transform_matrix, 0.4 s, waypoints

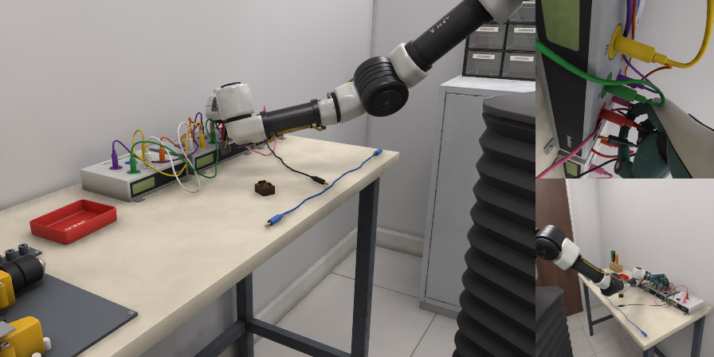R 341 -723 87, -75 -54 -37, 57 -82 2, 0, tips 16 35 107, 24 54 109, 7 46 62, -10 43 56, -22 42 51. Base. Camera 871 495 390, -43 -84 -33, -89 46 -1
matrix: 0.316 0.574 -0.755 0.341 0.194 -0.818 -0.541 -0.723 -0.928 0.025 -0.371 0.087; gripper: 0.000; thumb: 0.016 0.035 0.107; index: 0.024 0.054 0.109; middle: 0.007 0.046 0.062; ring: -0.010 0.043 0.056; little: -0.022 0.042 0.051
base: 0.000 0.000 0.000

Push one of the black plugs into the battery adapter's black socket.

matrix: 0.315 0.574 -0.756 0.341 0.195 -0.819 -0.540 -0.724 -0.929 0.023 -0.370 0.087; thumb: 0.019 0.045 0.102; index: 0.021 0.045 0.103; middle: 0.007 0.045 0.063; ring: -0.011 0.043 0.056
